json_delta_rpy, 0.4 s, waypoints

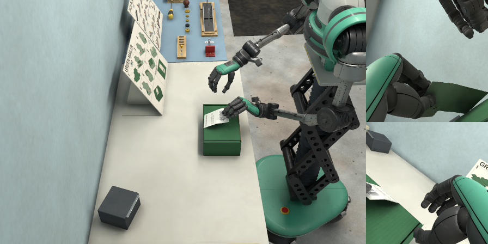R 433 -14 969, 29 33 -90, 86 32 39, 34, tips 15 22 124, 21 70 125, 4 71 126, -12 71 121, -27 72 109. L 414 107 940, 89 38 -26, -29 2 -96, 0, tips 15 -41 124, 20 -51 126, 3 -51 125, -12 -47 121, -27 -48 109. Base. Camera 543 1354 2085, 3 -72 -69, -100 -1 -4

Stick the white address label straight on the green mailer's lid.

{"right": {"position": {"x": 22.5, "y": 31.9, "z": -9.0}, "rotation": {"roll": -15.2, "pitch": 8.4, "yaw": 29.6}, "grip": 0.25, "thumb": {"thumb_x": 0.5, "thumb_y": 5.3, "thumb_z": -0.5}, "index": {"index_x": 0.0, "index_y": -3.2, "index_z": -0.5}, "middle": {"middle_x": 0.0, "middle_y": -3.6, "middle_z": -0.5}, "ring": {"ring_x": 0.0, "ring_y": -1.5, "ring_z": 0.0}, "little": {"little_x": 0.1, "little_y": -0.3, "little_z": -0.1}}, "left": {"position": {"x": -20.3, "y": 0.8, "z": -24.6}, "rotation": {"roll": 0.7, "pitch": 8.8, "yaw": 0.0}, "thumb": {"thumb_x": 1.3, "thumb_y": -14.1, "thumb_z": -5.8}, "index": {"index_x": -0.1, "index_y": 10.7, "index_z": -4.7}, "middle": {"middle_x": 0.7, "middle_y": 5.6, "middle_z": -2.8}, "ring": {"ring_x": 0.0, "ring_y": 0.2, "ring_z": -0.1}}, "base": {"forward": 0.0, "left": 0.2, "turn_left": 0.0}}
